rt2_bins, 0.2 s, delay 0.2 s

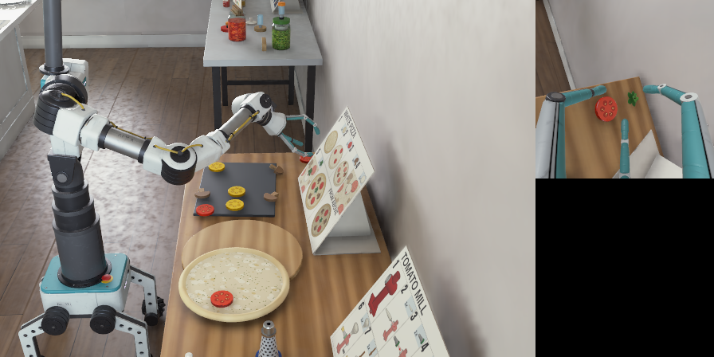R 835 75 63, 75 26 -60, 57 -72 40, 80, tips 0 -46 199, 40 23 200, -40 23 199. Base. Camera 607 -1894 1066, 4 86 -50, 100 -4 0

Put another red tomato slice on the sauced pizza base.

0 128 128 118 128 128 128 149 128 133 127 124 126 128 131 126 128 128 128 128
